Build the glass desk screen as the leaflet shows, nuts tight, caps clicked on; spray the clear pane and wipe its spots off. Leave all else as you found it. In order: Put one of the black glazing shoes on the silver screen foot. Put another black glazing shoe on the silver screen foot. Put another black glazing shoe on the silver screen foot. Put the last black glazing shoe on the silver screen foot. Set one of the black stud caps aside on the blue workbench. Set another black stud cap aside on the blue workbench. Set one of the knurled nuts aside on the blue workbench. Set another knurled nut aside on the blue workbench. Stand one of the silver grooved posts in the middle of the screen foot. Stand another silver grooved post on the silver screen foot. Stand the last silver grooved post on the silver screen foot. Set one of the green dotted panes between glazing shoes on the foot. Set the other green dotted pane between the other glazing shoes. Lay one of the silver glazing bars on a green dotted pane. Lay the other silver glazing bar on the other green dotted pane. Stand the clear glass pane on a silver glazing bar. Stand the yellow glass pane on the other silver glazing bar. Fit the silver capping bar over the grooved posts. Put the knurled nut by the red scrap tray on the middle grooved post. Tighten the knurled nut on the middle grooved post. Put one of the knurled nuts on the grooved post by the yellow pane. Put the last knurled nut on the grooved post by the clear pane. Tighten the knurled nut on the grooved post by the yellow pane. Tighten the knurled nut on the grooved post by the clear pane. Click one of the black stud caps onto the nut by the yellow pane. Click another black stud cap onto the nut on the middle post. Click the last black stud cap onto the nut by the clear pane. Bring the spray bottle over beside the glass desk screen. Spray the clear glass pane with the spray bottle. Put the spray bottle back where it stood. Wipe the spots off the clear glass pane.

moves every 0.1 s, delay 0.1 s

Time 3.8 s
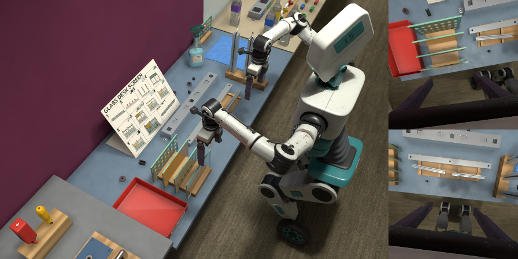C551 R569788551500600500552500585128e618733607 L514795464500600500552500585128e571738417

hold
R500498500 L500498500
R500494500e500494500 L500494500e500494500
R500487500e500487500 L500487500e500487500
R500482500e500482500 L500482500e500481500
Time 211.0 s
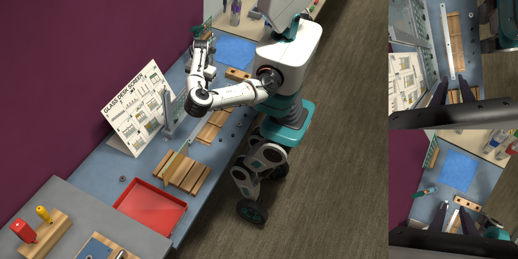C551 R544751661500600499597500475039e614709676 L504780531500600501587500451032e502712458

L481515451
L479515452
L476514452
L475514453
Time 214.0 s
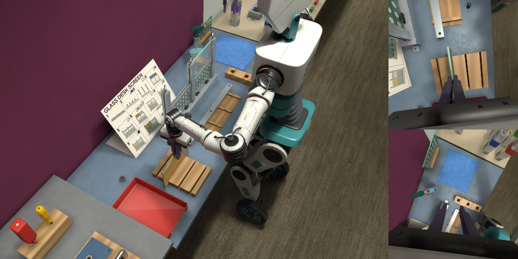C551 R544751661500600500597500475039e614709676 L478821478500600500587500451006e532738428

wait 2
L500493500
L500485500
L500470500
L500458502
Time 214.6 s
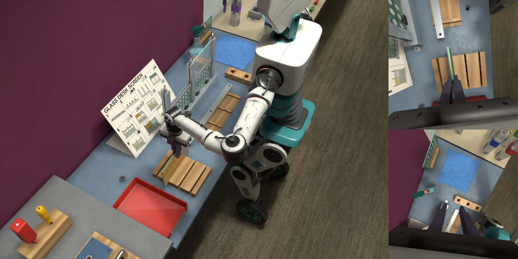C551 R544751661500600500597500475039e614709676 L478815478500600500587500451006e533738427

L500451507
L500448514
L500450524
L501456533
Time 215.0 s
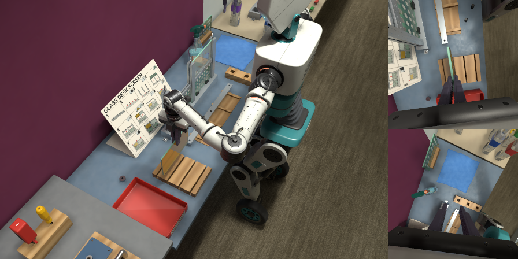C551 R544751661500600500597500475039e614709676 L478796482500600500587500451006e531737428

L501460538
L501461540
L501462540e472475523
L502462540e474472525
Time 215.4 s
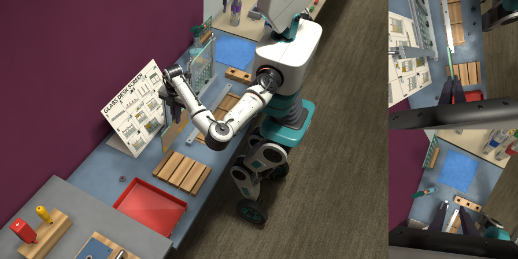C551 R544751661500600500597500475039e614709676 L479777501500600500587500451006e516726438

L501461540e475472528
L502462541e477471531
L502463541e480470533
L501462540e483471535
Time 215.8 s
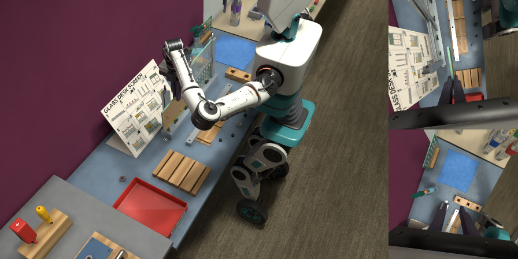C551 R544751661500600500597500475039e614709676 L479762516500600500587500451006e508717448

L501462540e486472536
L501462540e489472538
L501462540e492472540
L502462540e498469540
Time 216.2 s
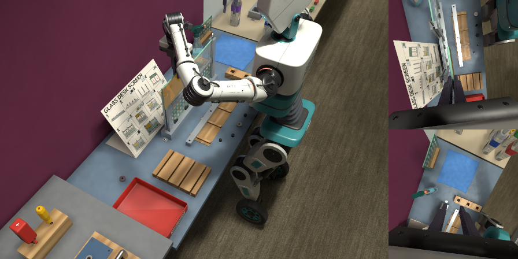C551 R544751661500600500597500475039e614709676 L480746534500600500587500451006e501704464

L502462540e504466541
L501465540e509465541
L501477539e508474539
L501494536e503488533
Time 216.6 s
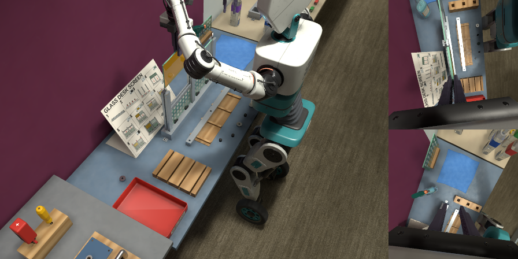C551 R544751661500600500597500475039e614709676 L481731552500600500587500451006e502690482

L500518522e496502515
L499534508500500500500e492511498
L499531499e493511493
L501519498e496507495
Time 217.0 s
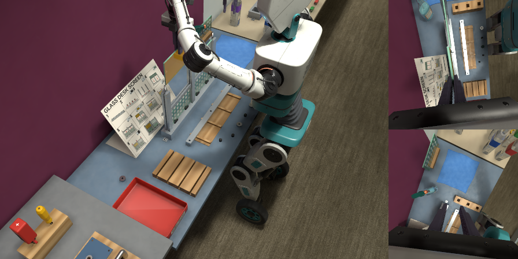C551 R544751661500600500597500475039e614709676 L481740560500600500587500451006e502689490

L501508500
hold
hold
hold
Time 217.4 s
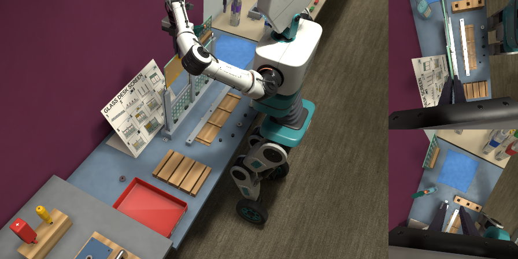C551 R544751661500600500597500475039e614709676 L481743560500600500587500451006e500691489

hold
L501500500
L501502499
L500504499
L500504500
L500504500
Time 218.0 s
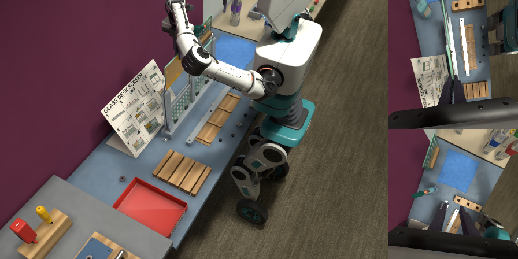C551 R544751661500600500597500475039e614709676 L481745559500600500587500451006e500692488

L500503500
L500503500
L500504500
L500503500
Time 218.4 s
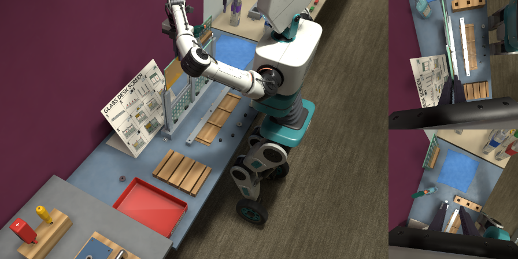C551 R544751661500600500597500475039e614709676 L481747559500600500587500451006e499693488

L501502500
hold
hold
hold
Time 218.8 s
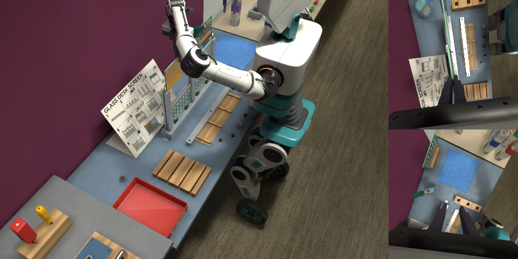C551 R544751661500600500597500475039e614709676 L481748560500600500587500451006e499693488

L500504500
L500512500
L500523500
L500530499e496509496
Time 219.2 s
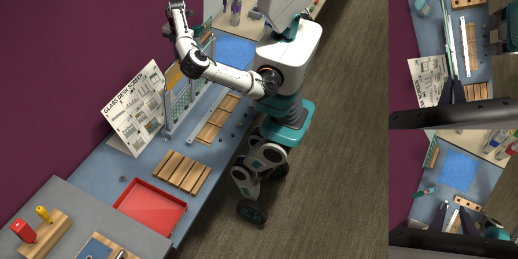C551 R544751661500600500597500475039e614709676 L481752560500600500587500451006e499695487

L500534500e495510497
L500534500e494512498
L501532500e495511499
L500528500e496510500
